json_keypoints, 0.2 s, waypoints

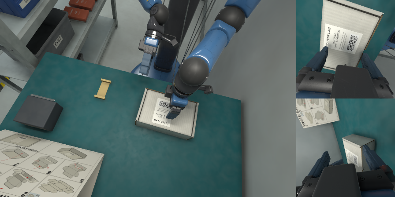R 428 -106 160, 87 -2 -50, -50 1 -87, 94. L 529 30 134, 4 -1 -100, -100 -4 -4, 94. Base. Camera 765 -68 687, -39 0 -92, -22 97 10
{"right": {"points": [324.4, -103.5, 220.2, 456.8, -107.1, 209.6, 400.0, -105.4, 111.0]}, "left": {"points": [523.3, 31.1, 253.5, 472.0, 27.7, 131.1, 585.4, 32.7, 136.1]}, "base": [0.0, 0.0, 0.000]}

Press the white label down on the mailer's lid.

{"right": {"points": [323.7, -102.8, 220.6, 456.1, -106.6, 210.0, 399.2, -105.0, 111.3]}, "left": {"points": [498.4, 63.8, 271.0, 450.0, 50.3, 148.1, 561.7, 70.2, 154.5]}}
